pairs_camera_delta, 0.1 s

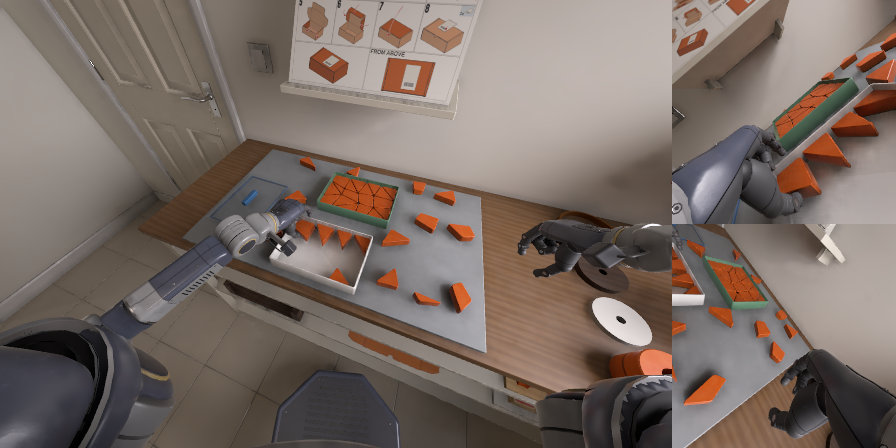R 406 76 466, 0 64 77, -9 -76 64, 21, tips 15 21 124, 15 72 126, 6 44 74, -10 40 66, -22 39 59. L -100 -1 679, 21 32 92, -47 86 -20, 38, tips 15 -10 124, 15 -83 125, 6 -44 74, -10 -40 66, -21 -39 59. Base. Head 5 50. Camera 577, 0 -64 -77

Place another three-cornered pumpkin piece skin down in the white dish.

R: position x=+0 y=+0 z=+0 rotation rx=+0.0 ry=+0.0 rz=+0.0 grip=-1 thumb thumb_x=+0 thumb_y=+0 thumb_z=+0 index index_x=+0 index_y=+1 index_z=-1 middle middle_x=+0 middle_y=-1 middle_z=+0 ring ring_x=+0 ring_y=+0 ring_z=+0 little little_x=+0 little_y=+0 little_z=+0 | L: position x=+2 y=-3 z=+2 rotation rx=+0.1 ry=+0.0 rz=-0.1 grip=-1 thumb thumb_x=+0 thumb_y=-1 thumb_z=+0 index index_x=+0 index_y=+0 index_z=+0 middle middle_x=+0 middle_y=+0 middle_z=-1 ring ring_x=+0 ring_y=+0 ring_z=-1 little little_x=+0 little_y=+0 little_z=+0 | base forward=+0 left=+0 turn_left=+0.0
